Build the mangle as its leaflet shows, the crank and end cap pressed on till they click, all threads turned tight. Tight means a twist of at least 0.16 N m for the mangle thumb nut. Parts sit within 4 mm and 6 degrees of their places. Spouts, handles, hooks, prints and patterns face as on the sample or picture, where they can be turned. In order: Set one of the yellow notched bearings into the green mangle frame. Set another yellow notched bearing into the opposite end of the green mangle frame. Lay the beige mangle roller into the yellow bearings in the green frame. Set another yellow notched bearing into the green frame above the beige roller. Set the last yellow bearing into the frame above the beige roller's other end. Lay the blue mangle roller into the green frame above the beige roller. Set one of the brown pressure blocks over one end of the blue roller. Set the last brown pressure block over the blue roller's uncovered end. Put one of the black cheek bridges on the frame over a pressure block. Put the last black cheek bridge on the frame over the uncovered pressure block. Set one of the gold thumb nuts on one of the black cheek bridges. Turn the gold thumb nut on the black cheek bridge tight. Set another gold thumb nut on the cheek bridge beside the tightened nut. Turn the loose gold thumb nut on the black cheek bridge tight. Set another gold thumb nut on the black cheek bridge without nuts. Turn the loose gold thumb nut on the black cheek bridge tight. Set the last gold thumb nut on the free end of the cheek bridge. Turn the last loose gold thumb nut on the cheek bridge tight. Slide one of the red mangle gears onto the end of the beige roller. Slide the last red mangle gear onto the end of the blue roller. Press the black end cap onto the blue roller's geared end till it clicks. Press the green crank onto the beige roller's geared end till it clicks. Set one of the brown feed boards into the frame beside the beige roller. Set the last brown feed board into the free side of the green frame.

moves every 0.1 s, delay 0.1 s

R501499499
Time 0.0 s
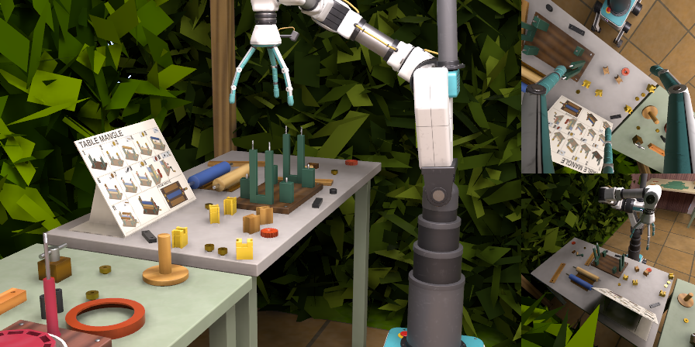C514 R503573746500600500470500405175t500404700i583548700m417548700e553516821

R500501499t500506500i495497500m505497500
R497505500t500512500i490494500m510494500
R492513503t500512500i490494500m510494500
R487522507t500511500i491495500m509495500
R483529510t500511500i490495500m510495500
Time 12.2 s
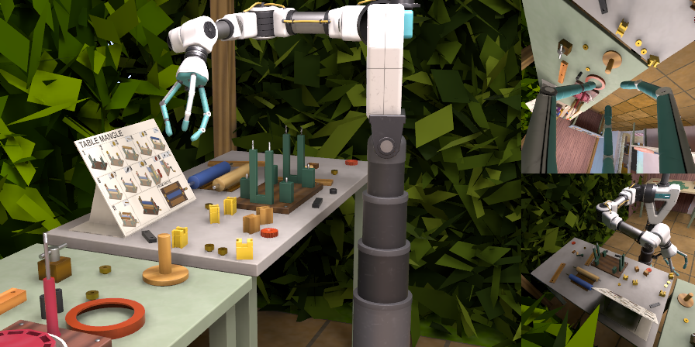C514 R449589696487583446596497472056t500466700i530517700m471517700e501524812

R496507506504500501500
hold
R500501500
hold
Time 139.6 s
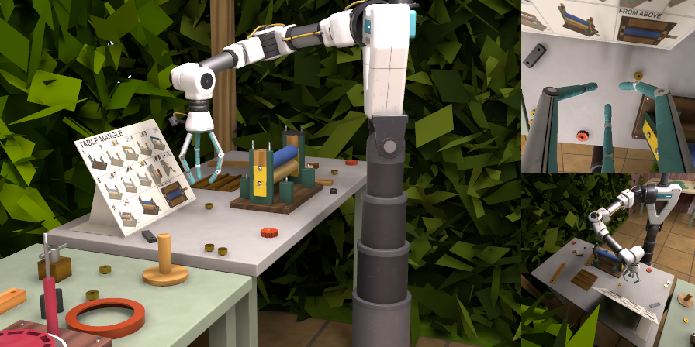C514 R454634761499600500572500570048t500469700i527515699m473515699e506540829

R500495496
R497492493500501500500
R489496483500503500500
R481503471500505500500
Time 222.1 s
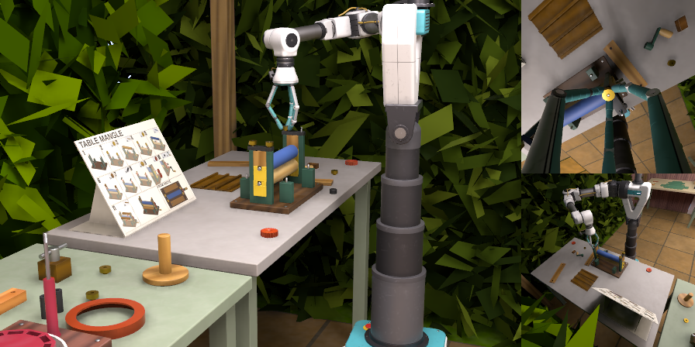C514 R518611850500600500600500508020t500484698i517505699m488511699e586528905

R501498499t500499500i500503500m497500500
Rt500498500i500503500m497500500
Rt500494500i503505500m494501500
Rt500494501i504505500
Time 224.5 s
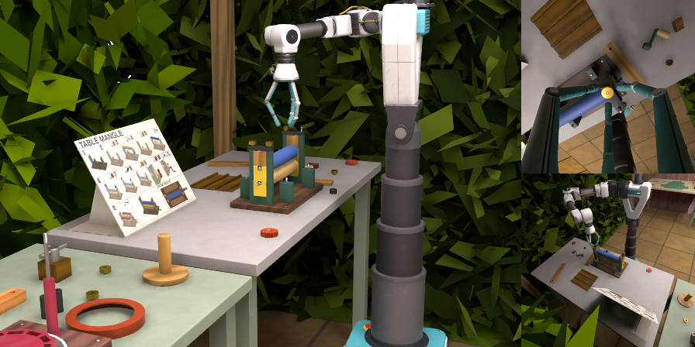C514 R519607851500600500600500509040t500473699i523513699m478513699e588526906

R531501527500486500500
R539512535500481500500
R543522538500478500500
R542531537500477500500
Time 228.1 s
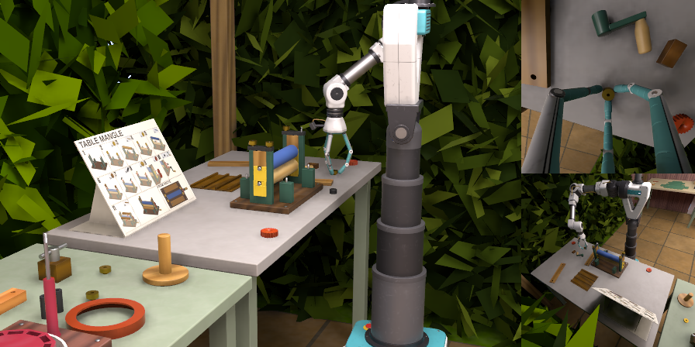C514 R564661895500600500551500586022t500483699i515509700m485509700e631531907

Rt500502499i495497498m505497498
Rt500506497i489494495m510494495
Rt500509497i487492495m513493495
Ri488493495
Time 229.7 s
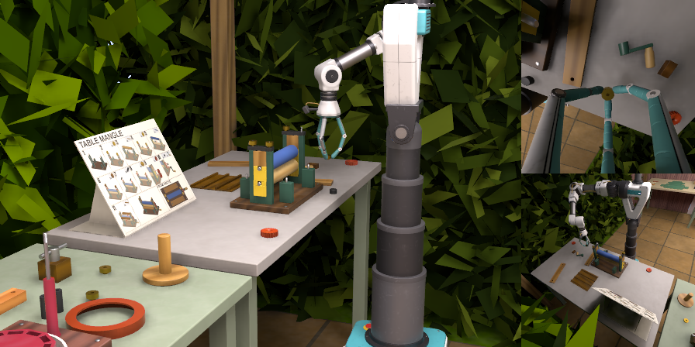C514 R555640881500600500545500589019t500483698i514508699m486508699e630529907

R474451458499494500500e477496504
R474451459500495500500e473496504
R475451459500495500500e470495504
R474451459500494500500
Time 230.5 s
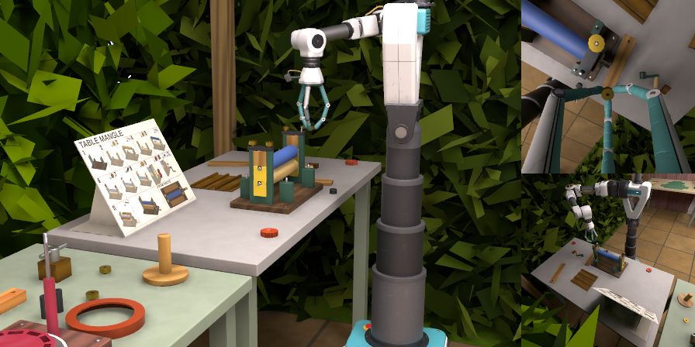C514 R538609855499600500533500594019t500483699i514507699m487508699e607526909

R480461466499496500500
R485473474500496500500
R490485482
R495495489
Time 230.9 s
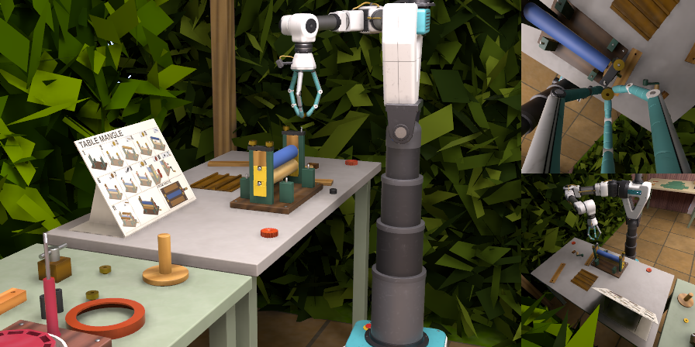C514 R532599845500600500529500596019t500483699i514507699m487508699e595524908

R498500495
hold
hold
hold
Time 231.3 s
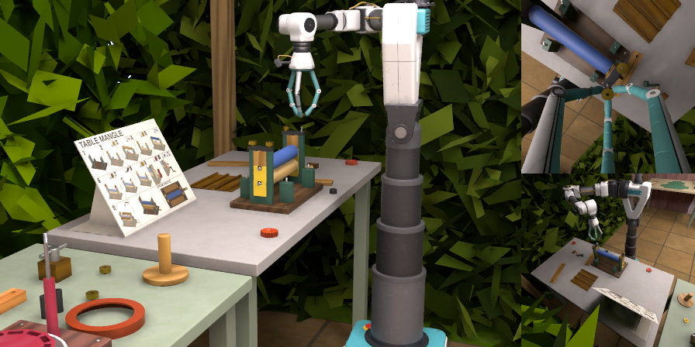C514 R531599844500600500529500596019t500483699i514507699m487508699e593524907

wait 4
Ri489493496m510492496
hold
hold
R501504498
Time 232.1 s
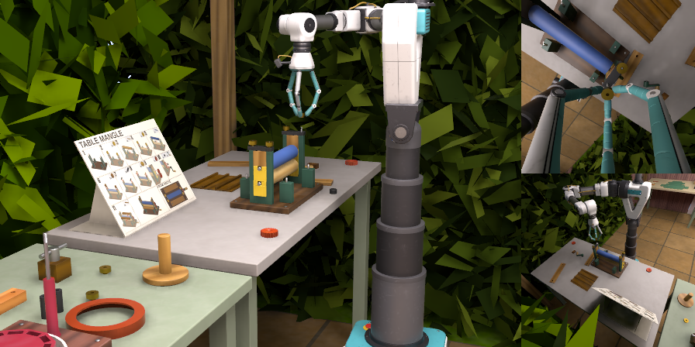C514 R531599844500600500529500596020t500483699i514508699m486507699e594524907

R501510498
R502517498
R501520499
R501518499
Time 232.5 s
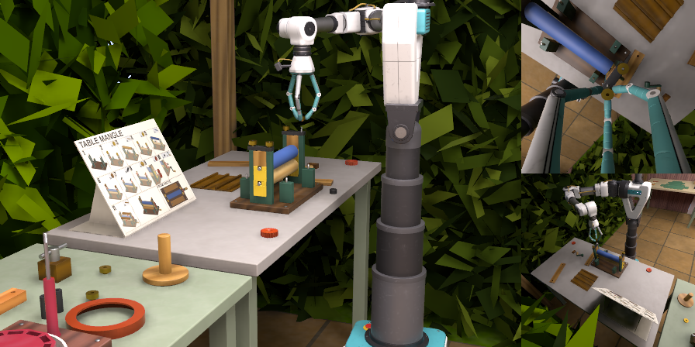C514 R531604844500600500529500596020t500483699i514508699m486507699e593526907

R501514499
R501510498
R501509498
R500508498
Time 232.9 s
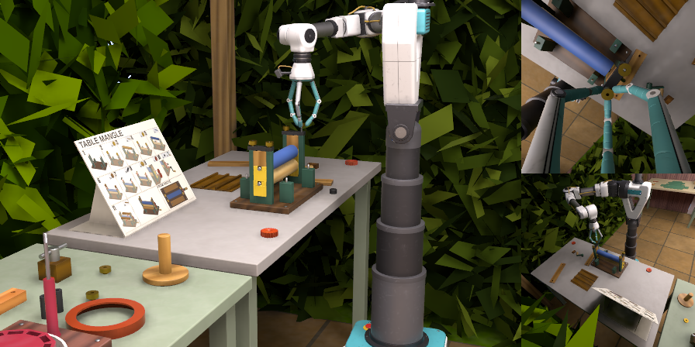C514 R532609844500600500529500596020t500483699i514508699m486507699e593527907

R500507498
R501505499
hold
R501500498
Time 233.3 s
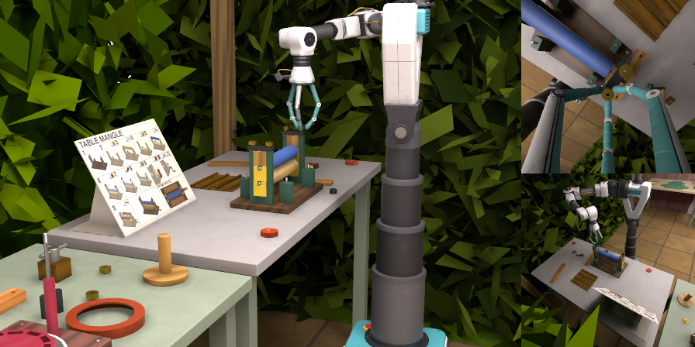C514 R531611844499600500529501596019t500483698i514508699m486507699e593528907

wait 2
Rt500504499i495496498m505496498
Rt500499500i500500501m501500500
Ri501500500m499500500
Rt500498500i501501500m499500500
Rt500498500i502501499m498501500
Rt500497500i502501500m497501500
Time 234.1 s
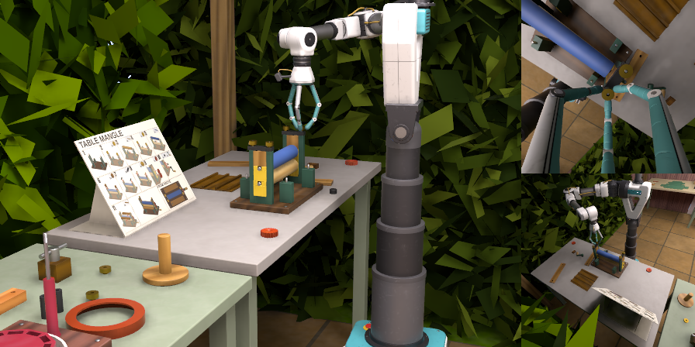C514 R531611844500600500529501596024t500481699i516509699m485509699e593528907

Ri503502500m496502500
Rt500498500i503502500m496502500
Rt500498500i503502500m497502500
Rt500498501
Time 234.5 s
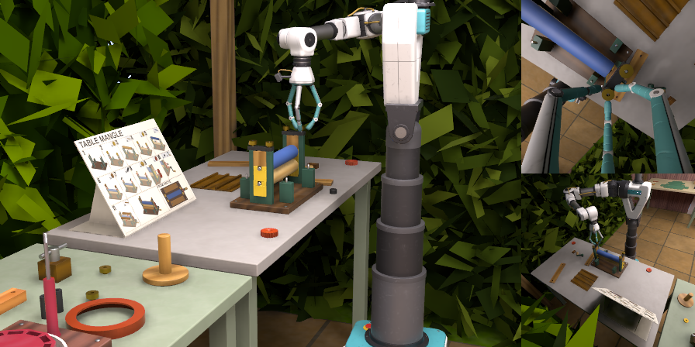C514 R531611844500600500529501596033t500477699i520512699m480511699e593528907

R501497501t500498501
R501494503
R498493509e509494501
R491495515m499501501
R491497521
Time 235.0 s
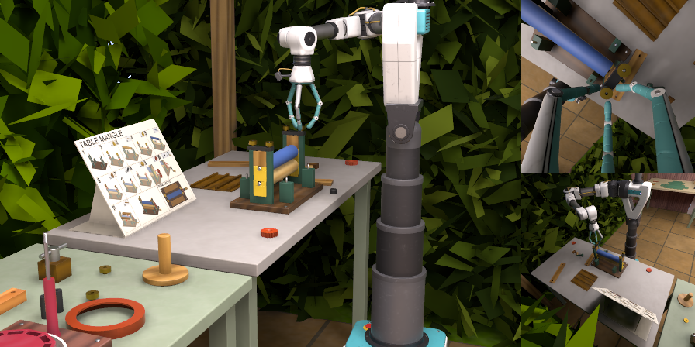C514 R531610846500600500529500596035t500475700i520512699m480512699e595527907

R499499527
R513499524
R528499512t500504499
R530499493t500505499
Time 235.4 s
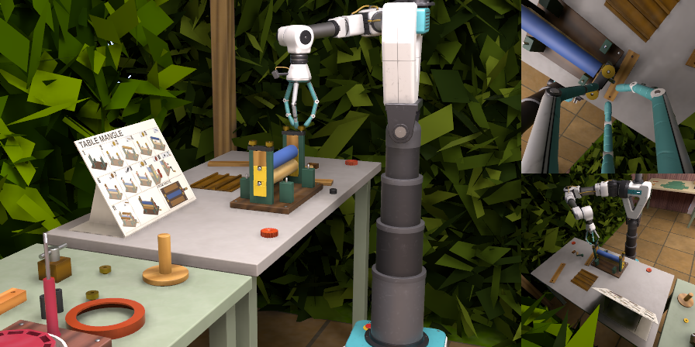C514 R530609854499600500529501596039t500471701i521512699m478513700e602526908

R525500474t500505499
R505499469
R485500474t500498500
R475500488t500497500
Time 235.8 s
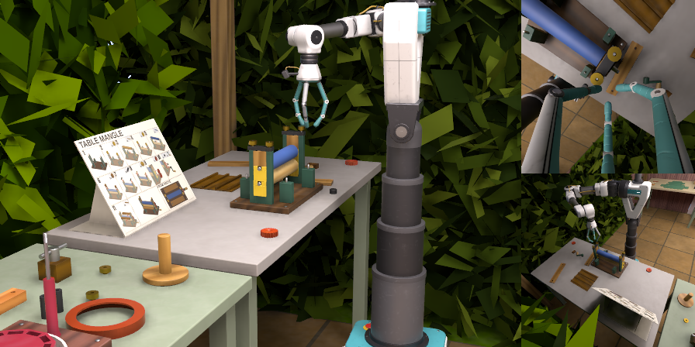C514 R537609849499600500529500596032t500481698i521512699m478513700e599527908

R472499504500500500500t500493502
R478499519t500497501
R494499528
R513499524
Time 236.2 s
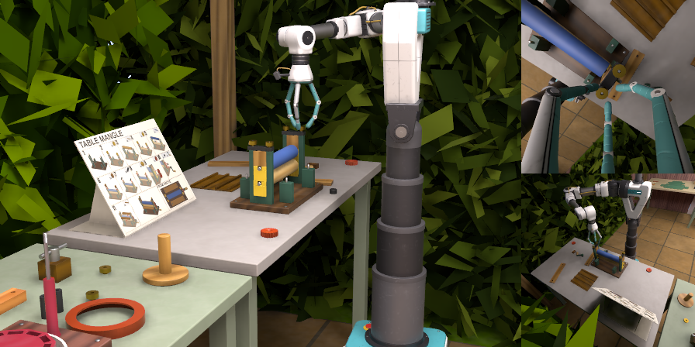C514 R529610850500600500528500596038t500473700i521512699m478513700e596527908

R529499511t500503499
R530499494t500505499
R527500475t500509498e505498501
R511498468
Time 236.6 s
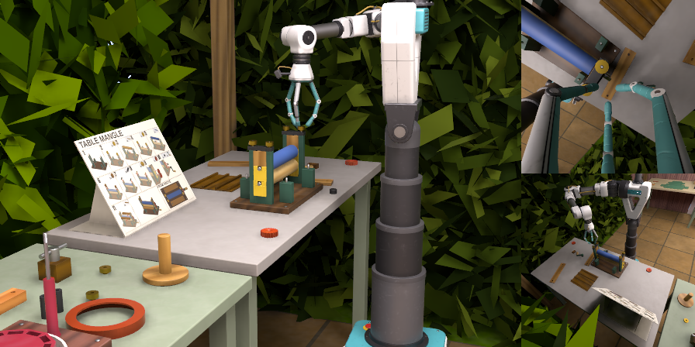C514 R534610854500600500530501595033t500480698i521512699m478513700e604527909

R488499472t500496501
R474500487t500497501
R471500503t500493502
R479500518
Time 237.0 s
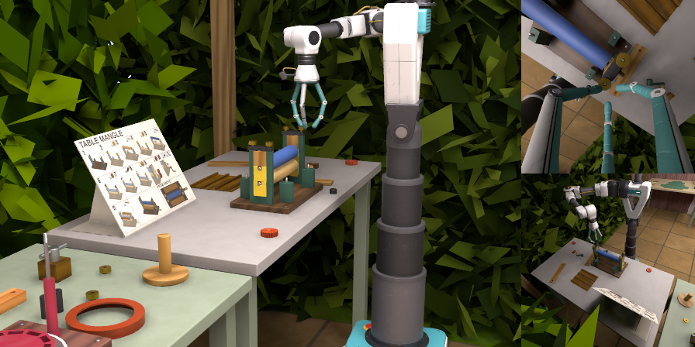C514 R533609846500600500528500596037t500475700i521512699m478513700e595527907

R496500528
R514499524
R529499512t500503500
R530499493t500504499
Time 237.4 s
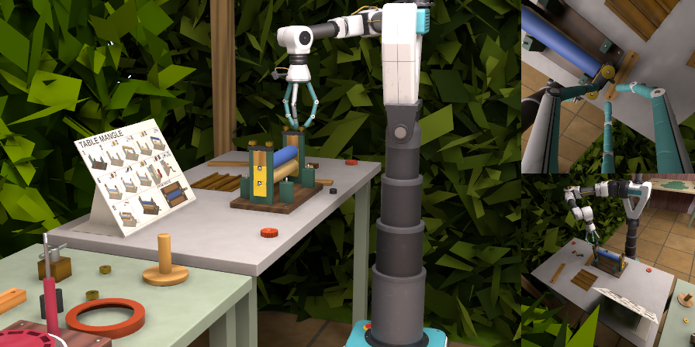C514 R530610854499600500529501596040t500470701i521512699m478513700e602527908

R527500474t500507498
R509498468t500498500
R486499472t500496501e470499497
R473500487
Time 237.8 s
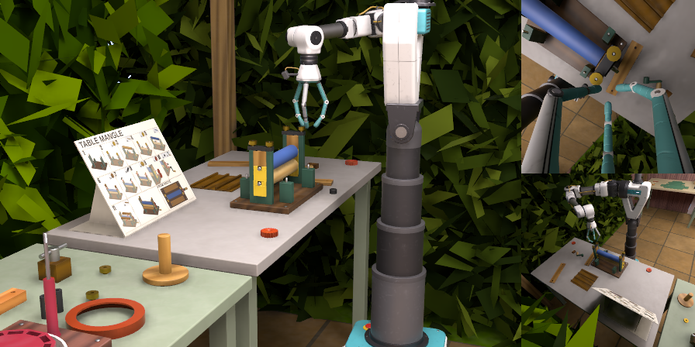C514 R537610849500600500529501596034t500478699i521512699m478513700e599527908

R471499503t500496501
R479499519t500499501
R496499528t500501500
R514499524
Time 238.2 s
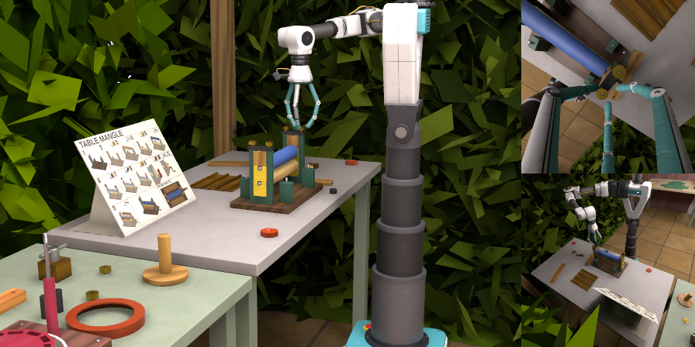C514 R529610850500600500528500596037t500474700i521512699m478513700e596527908

R529499511t500503499
R531499493t500505499
R525500475t500504499
R506499469
